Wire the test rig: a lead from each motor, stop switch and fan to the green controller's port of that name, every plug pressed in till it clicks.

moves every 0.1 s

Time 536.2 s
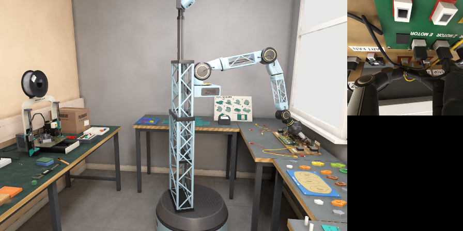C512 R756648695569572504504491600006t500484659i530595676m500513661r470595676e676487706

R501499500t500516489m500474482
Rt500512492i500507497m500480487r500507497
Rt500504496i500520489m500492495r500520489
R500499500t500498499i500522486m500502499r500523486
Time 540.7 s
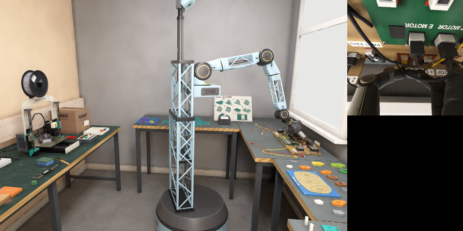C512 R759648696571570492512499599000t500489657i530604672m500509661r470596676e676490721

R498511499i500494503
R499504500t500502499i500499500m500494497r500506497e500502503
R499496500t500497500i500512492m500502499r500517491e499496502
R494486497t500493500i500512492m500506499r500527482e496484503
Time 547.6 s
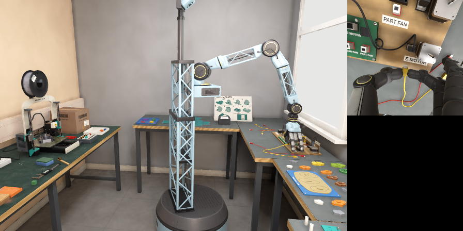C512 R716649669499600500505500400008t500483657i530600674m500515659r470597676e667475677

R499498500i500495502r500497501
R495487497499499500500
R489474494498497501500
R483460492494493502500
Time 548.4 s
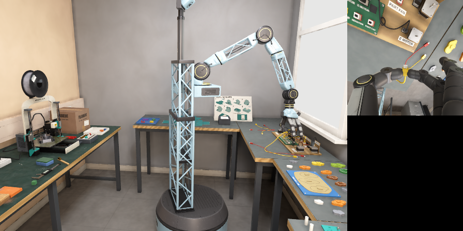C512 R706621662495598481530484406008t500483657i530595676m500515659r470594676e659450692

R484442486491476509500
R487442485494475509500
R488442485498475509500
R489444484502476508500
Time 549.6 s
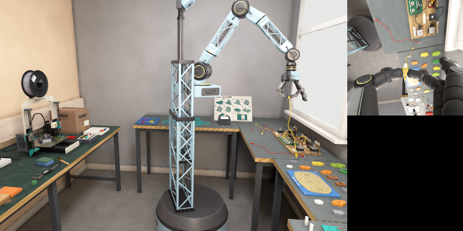C512 R694556645499600494594499466008t500483657i530595676m500515659r470594676e614409681

R498478494506495499500
R500490497
hold
hold
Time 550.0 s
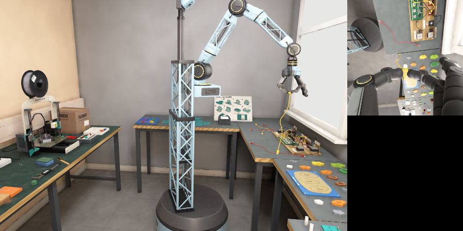C512 R693550643500600499596500471008t500483657i530595676m500515659r470594676e610408679

hold
hold
hold
hold
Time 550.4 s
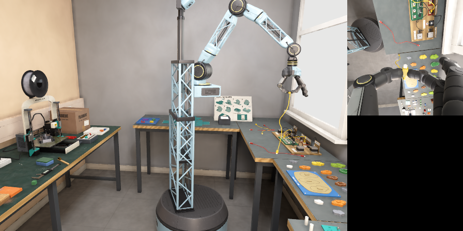C512 R693550643500600499595500470008t500483657i530595676m500515659r470594676e610408679

hold
hold
hold
hold
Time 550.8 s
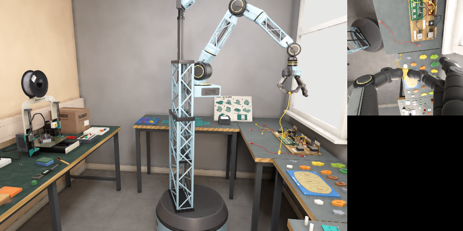C512 R693550643500600499595500470008t500483657i530595676m500515659r470594676e610408679

hold
hold
hold
hold
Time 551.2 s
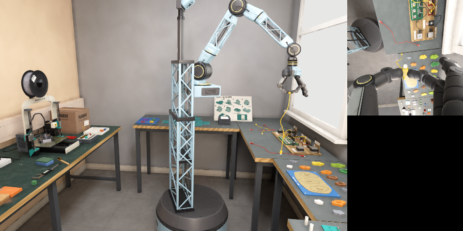C512 R693550643500600499595500470008t500483657i530595676m500515659r470594676e610408679

hold
hold
hold
hold
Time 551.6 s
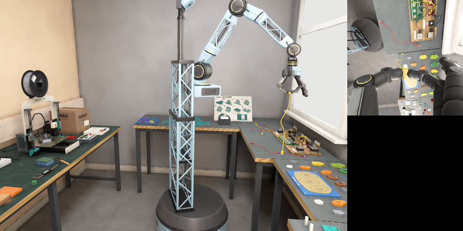C512 R693550643500600499595500470008t500483657i530595676m500515659r470594676e610408679

hold
hold
hold
hold
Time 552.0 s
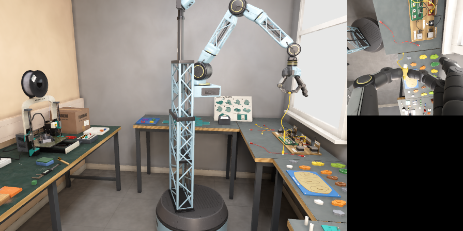C512 R693550643500600499595500470008t500483657i530595676m500515659r470594676e610408679

hold
hold
hold
hold
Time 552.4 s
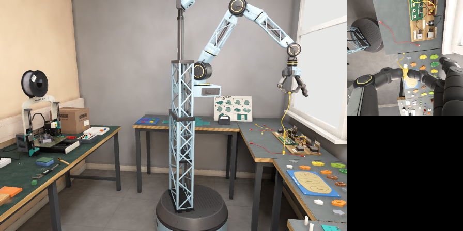C512 R693550643500600499595500470008t500483657i530595676m500515659r470594676e610408679

hold
hold
hold
hold
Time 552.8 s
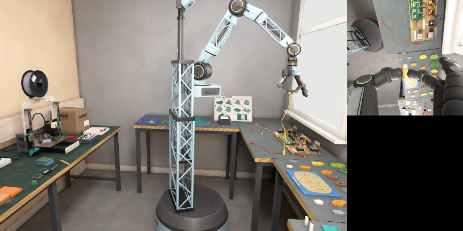C512 R693550643500600499595500470008t500483657i530595676m500515659r470594676e610408679

hold
hold
hold
hold
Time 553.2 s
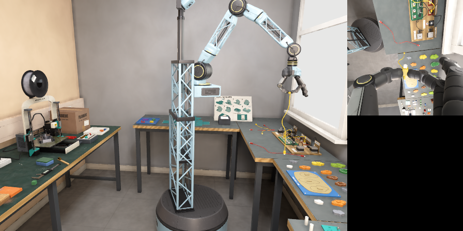C512 R693550643500600499595500470008t500483657i530595676m500515659r470594676e610408679

hold
hold
hold
hold
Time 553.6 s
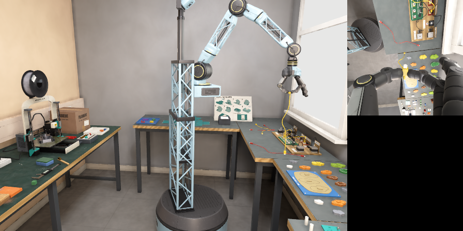C512 R693550643500600499595500470008t500483657i530595676m500515659r470594676e610408679

hold
hold
hold
R499500502500499500500
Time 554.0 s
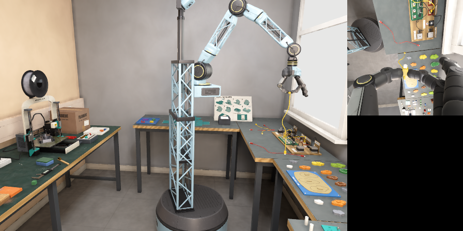C512 R693550643500600499596500470008t500483657i530595676m500515659r470594676e610408679

R495500514500497501500
R492500528501495501500
R489500540502492502500
R487500546504490502500
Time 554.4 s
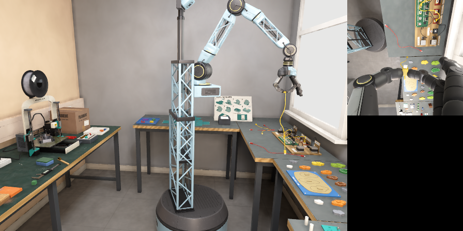C512 R689550656498600501598502480008t500483657i530595676m500515659r470594676e608405683

R486500548505489503500
R486499547505488503500
R486500547505486502500
R486500548505486502500
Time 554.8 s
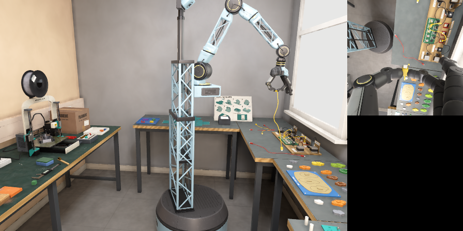C512 R683550677494600507600506499008t500483657i530595676m500515659r470594676e604403688

R486500548505486502500
R486500547506485502500
R486500547507484502500
R487500547507484501500
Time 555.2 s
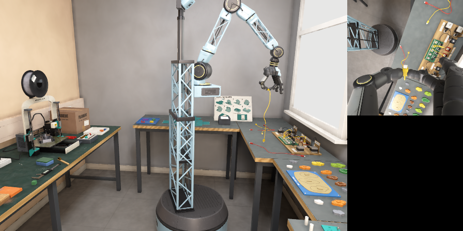C512 R677550697489599513597508522008t500483657i530595676m500515659r470594676e601401692

R486500547506484500500
R486500548506484500500
R486500547507483500500
R487500547507483500500
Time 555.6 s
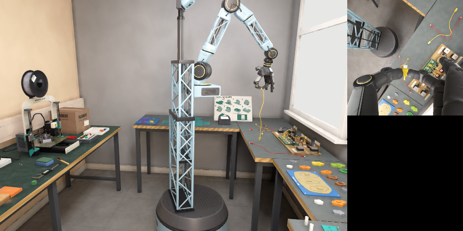C512 R670550718485597519588504546008t500483657i530595676m500515659r470594676e600400695

R487500547506483499500e500500502
R486500548506483498500
R486499547507483498500
R486499547507483498500
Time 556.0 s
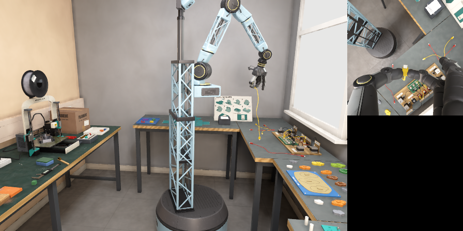C512 R664550739482596523573498568008t500483657i530595676m500515659r470594676e600400697

R486500547506483498500
R488503547506483497500
R494511542505483496500
R503521531505483496500
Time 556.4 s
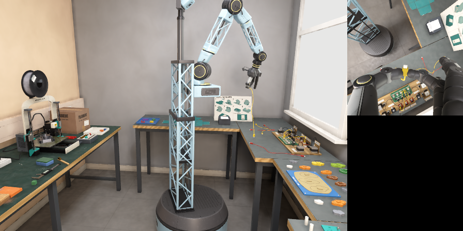C512 R660553758481595524553489584008t500483657i530595676m500515659r470594676e604401700

R515529509505484496500
R524534487505484496500
R526534474504484495500
R527533471503485495500
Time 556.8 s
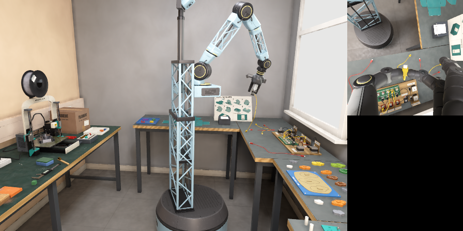C512 R669567752480595526530481593008t500483657i530595676m500515659r470594676e621411693

R526532472502485495500
R525530474502486495500
R515519483501492496500
R505506494
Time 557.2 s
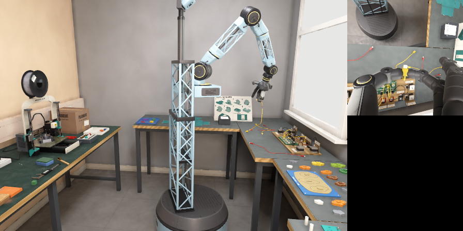C512 R678578744481595526514477596008t500483657i530595676m500515659r470594676e632421685

R499499500499500499500
R499499501
hold
hold
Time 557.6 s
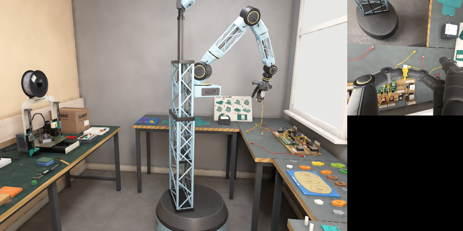C512 R678577744481595525514477596008t500483657i530595676m500515659r470594676e632421685

R510513489500494498500
R522526478501488495500
R528533471501486495500
R526533471500487495500
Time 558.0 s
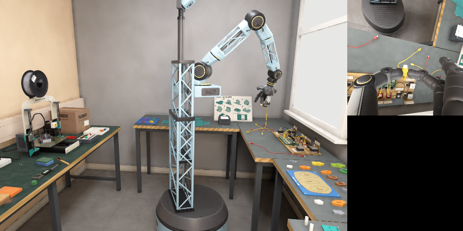C512 R687588734482596523497476597008t500483657i530595676m500515659r470594676e639428680

R522533473499487494500
R519535473498487494500
R513538472498488495500
R505540472498489495500
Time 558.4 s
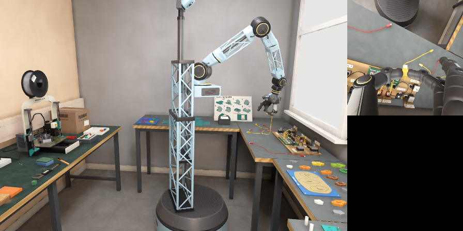C512 R694604723485597519477478595008t500483657i530595676m500515659r470594676e647440674

R497540474498489494500
R489540476497490494500
R484540478497490495500
R482540478497491496500
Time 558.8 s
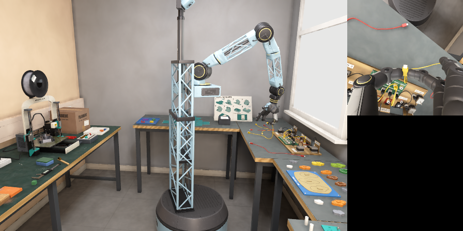C512 R689622712490598514461483590008t500483657i530595676m500515659r470594676e653449672

R480540478497491496500
R481540479496492496500
R480540480496492496500
R481540480496493496500
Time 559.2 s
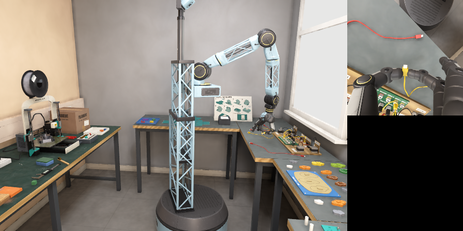C512 R681640703494599509449489586008t500483657i530595676m500515659r470594676e660458676

R482541479496494496500
R484541482497495497500
R489537488498496498500
R494531493498498499500t500505497m500492496
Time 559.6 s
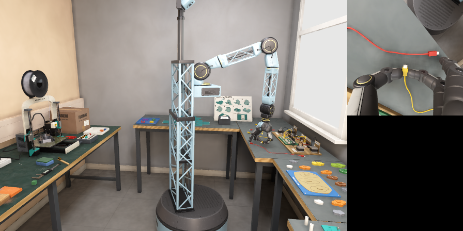C512 R675656696497600505443494582008t500483657i530595676m500515659r470594676e668470686

R498518497t500502499m500497499
Rt500499500m500500501
Rm500501500
R498505501t500499500
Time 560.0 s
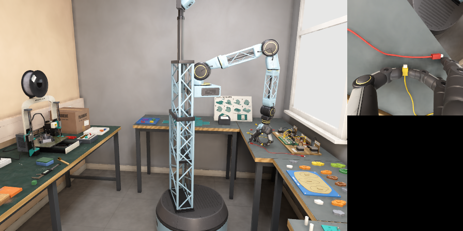C512 R675658696496600507443492582011t500482658i530598675m500516660r470597675e669474682

Rt500499500m500501499
Rt500497500m500503499
Rt500495499i500496502m500504499r500496502
Rt500496500
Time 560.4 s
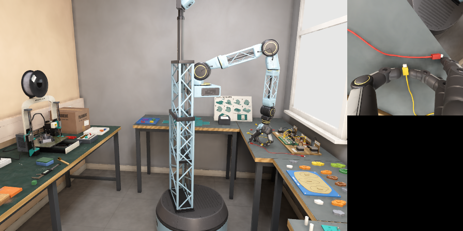C512 R675658696496600507444492582018t500478657i530598675m500519659r470597675e668474682

Ri500495502r500495503
Ri500495503r500494503
Ri500494503
R499504501r500494503
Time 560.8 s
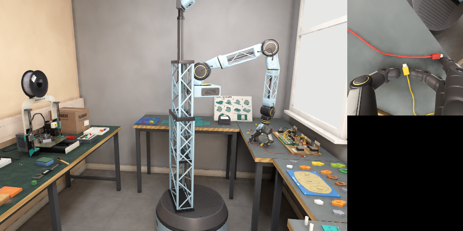C512 R675658696495600507444491582020t500477657i530597675m500521659r470596676e668474682

R499500501i500494503r500493503
R499494501i500493503
R499486501
R500478501
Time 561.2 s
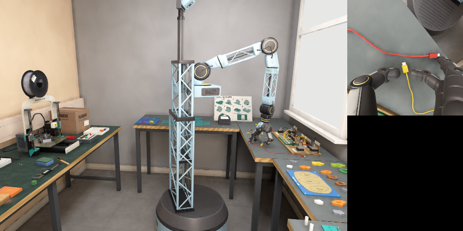C512 R675654696497600505443494582020t500477657i530591678m500521659r470590678e668471686

R500476501i500515493m500500501r500515493
R500479500i500524487r500517492
R500488500i500523486r500517491
Ri500516489r500516489
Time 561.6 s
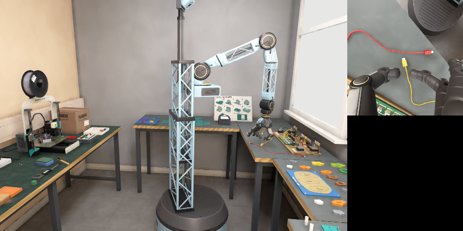C512 R675647696497600504443495582021t500477657i530614665m500521660r470608670e665462687

R500500500i500512491r500515489
Ri500508493r500513490
R500499502t500502500i500505495m500498500r500509493
R500493512496503501500t500501500i500503498
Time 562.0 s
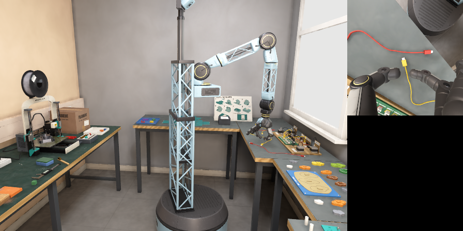C512 R675647696497600504444495583019t500477657i530623658m500520660r470624658e665462687

R501488523493507503500m500499500
R502488531490511504500m500499499e502490558
R501493532489514504500t500503499i500496504m500494498r500498502e502496557
R501495532489515504500t500502500i500499500m500499500r500499500e501500551
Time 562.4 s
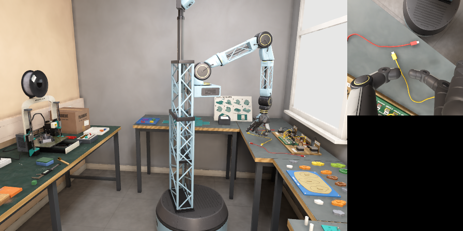C512 R675642709491599491459505591014t500479657i530623658m500516659r470624658e665459709

R501496537488517504500t500502499i500499500m500497499r500499501e500503545
R502497546488524504500t500501501i500502498m500502501r500502498e500507545
R502499552490530504500r500504496e501510537
R502500553495532504500r500503497
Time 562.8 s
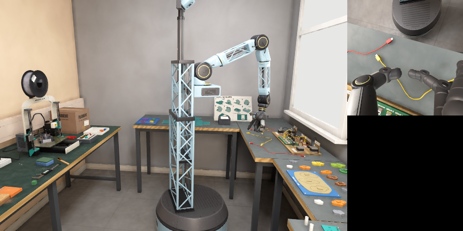C512 R675641728480596481495519598014t500480658i530625657m500517660r470622659e665461727

R502500549502532505500r500503497
R502500544509532505500r500504496
R502501540513531506500e510513453
R502501538517529508500e510517449
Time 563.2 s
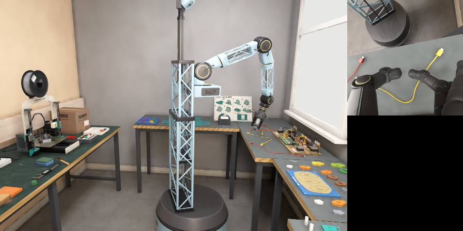C512 R675641748468595504539510592014t500480658i530625657m500518660r470622659e668466719

R502501536521527509500e510523446
R502502535523526510500e509529442
R502505534524524511500e509539442
R503511533524521512500e510553448
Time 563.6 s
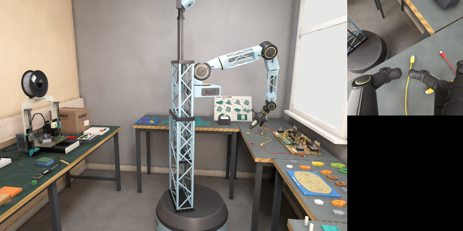C512 R675642765462581544569493572014t500480658i530625657m500518660r470622659e673477700

R503518526521516511500e508556455
R502525513515511507500e506555466
R500523503509506503500
R499513499
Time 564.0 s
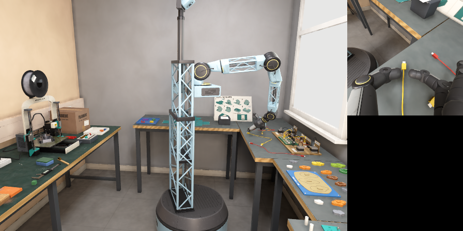C512 R676651771461567563579489560014t500480658i530625657m500518660r470622659e676498687

hold
R500501499
hold
hold
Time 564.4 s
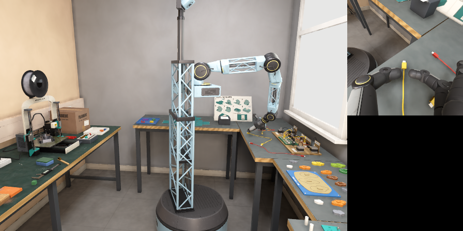C512 R676651771462567563579488560014t500480658i530625657m500518660r470622659e675499686

R496508504500505500500
R493515508500509500500
R493516508501507500500
R497513505
